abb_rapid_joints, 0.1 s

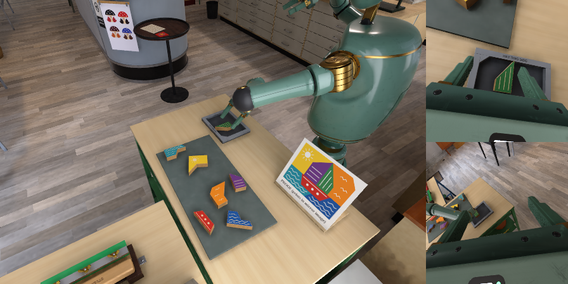R joints 88 55 -40 137 -127 91 21, 417 -130 479, 65 58 -50, 61 -79 -12, 110. L joints 76 43 -104 112 91 -139 17, 435 314 79, 27 66 -70, 93 -38 0, 84. Torso joints 363. Base. Camera -83 1096 849, 44 -56 -70, -79 -61 -1
T_ROB_R: MoveAbsJ [88.0,54.6,-40.2,136.6,-126.7,91.2,21.0], vmax, fine, tool0;
T_ROB_R: g_MoveTo 110.0;
T_ROB_L: MoveAbsJ [75.9,42.6,-104.2,112.4,91.3,-138.7,17.0], vmax, fine, tool0;
T_ROB_L: g_MoveTo 84.2;
Set_torso [362.9];
Set_base [0.0,0.0,0.0];

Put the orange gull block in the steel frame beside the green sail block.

T_ROB_R: MoveAbsJ [88.1,54.7,-40.2,136.7,-126.7,91.3,21.0], vmax, fine, tool0;
T_ROB_L: MoveAbsJ [73.8,56.0,-100.4,120.5,83.8,-127.9,4.9], vmax, fine, tool0;
T_ROB_L: g_MoveTo 97.5;
